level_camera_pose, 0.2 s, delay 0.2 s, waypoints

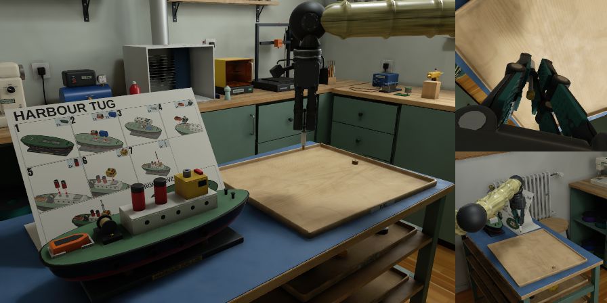R 186 218 889, 2 100 1, 18 -1 98, 13. Camera 407, 0 31 95, 100 1 0
R546554472502600501518499598013

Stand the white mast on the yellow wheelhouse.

R530550457501600500497500600000
